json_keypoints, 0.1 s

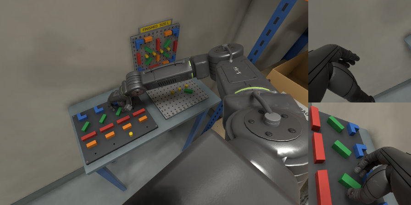R 507 -156 929, 0 0 -100, 80 60 0, 28, tips 12 19 104, 20 60 105, 5 60 105, -8 34 55, -18 33 50. L 460 220 1209, 0 0 -100, -100 0 0, 81, tips 13 10 103, 18 -89 104, 3 -90 105, -11 -90 102, -24 -88 86. Base. Head -38 53. Camera 112 -46 1479, 47 -38 -80, -62 -78 0
{"right": {"points": [507.2, -156.3, 1048.6, 488.0, -170.2, 928.5, 526.7, -141.2, 928.7], "thumb": [12.3, 18.7, 104.5], "index": [19.9, 59.7, 105.3], "middle": [5.3, 59.8, 105.1], "ring": [-7.9, 33.6, 55.1], "little": [-17.8, 32.7, 49.7]}, "left": {"points": [460.5, 220.2, 1328.6, 409.9, 220.3, 1208.7, 510.5, 220.4, 1208.5], "thumb": [12.6, 10.3, 103.3], "index": [17.7, -89.0, 104.3], "middle": [3.3, -89.5, 105.2], "ring": [-10.5, -90.1, 102.1], "little": [-23.7, -87.9, 85.7]}, "base": [0.0, 0.0, 0.000], "head": [-0.672, 0.924]}

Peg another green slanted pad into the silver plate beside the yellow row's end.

{"right": {"points": [508.2, -154.9, 1034.0, 491.9, -166.9, 914.1, 523.2, -143.4, 913.9], "thumb": [12.3, 23.1, 104.5], "index": [19.9, 55.5, 105.2], "middle": [5.3, 55.4, 105.1], "ring": [-8.0, 33.5, 55.1], "little": [-17.7, 32.7, 49.8]}, "left": {"points": [460.5, 220.3, 1328.5, 410.1, 220.4, 1208.5, 510.7, 220.4, 1208.5]}, "base": [-0.1, -0.1, 0.000]}
